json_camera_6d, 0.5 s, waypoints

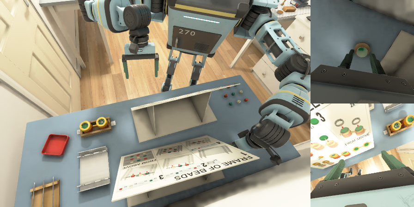R -56 -121 602, 1 79 62, -99 7 -8, 110. L 364 197 642, -3 49 87, -94 29 -20, 48. Base. Camera 691, 4 -49 -87
{"right": {"position": [-0.056, -0.121, 0.602], "rotation": [0.106, 0.614, -0.782, -0.994, 0.074, -0.077], "gripper": 0.110}, "left": {"position": [0.364, 0.197, 0.642], "rotation": [0.349, 0.821, -0.453, -0.936, 0.289, -0.199], "gripper": 0.048}, "base": [0.000, 0.000, 0.000]}

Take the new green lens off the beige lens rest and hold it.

{"right": {"position": [-0.056, -0.121, 0.602], "rotation": [0.106, 0.614, -0.782, -0.994, 0.074, -0.077], "gripper": 0.110}, "left": {"position": [0.363, 0.204, 0.657], "rotation": [0.364, 0.817, -0.448, -0.931, 0.302, -0.205], "gripper": 0.047}, "base": [0.000, 0.000, 0.000]}
